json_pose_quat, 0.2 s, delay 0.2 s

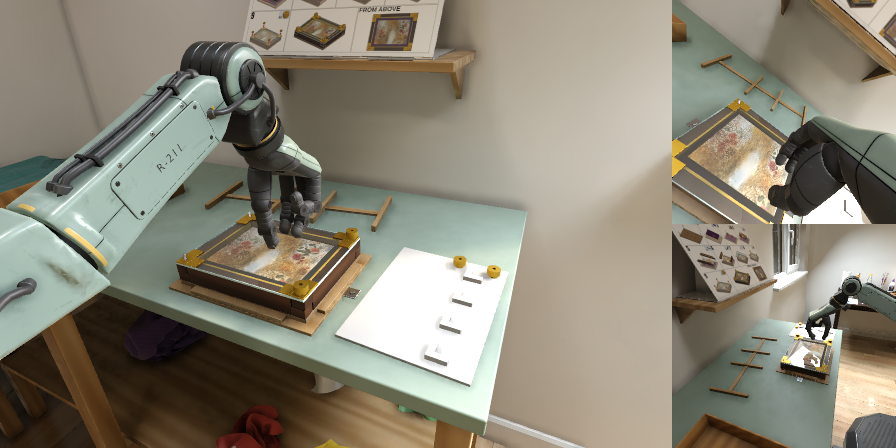R 509 218 113, -8 -3 -100, 90 43 -9, 30, tips 20 31 149, 30 80 150, 8 80 150, -13 49 80. Base. Camera 242 -281 411, 53 71 -46, 79 -61 -3
{"arm": {"position": [0.509, 0.218, 0.113], "rotation": [0.026, -0.531, -0.846, 0.037], "gripper": 0.030, "thumb": [0.020, 0.031, 0.149], "index": [0.030, 0.080, 0.150], "middle": [0.008, 0.080, 0.150], "ring": [-0.013, 0.049, 0.080]}, "base": [0.000, 0.000, 0.000]}

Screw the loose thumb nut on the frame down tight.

{"arm": {"position": [0.492, 0.159, 0.114], "rotation": [0.007, -0.531, -0.847, 0.010], "gripper": 0.027, "thumb": [0.020, 0.033, 0.148], "index": [0.030, 0.079, 0.150], "middle": [0.009, 0.079, 0.150], "ring": [-0.013, 0.049, 0.079]}}
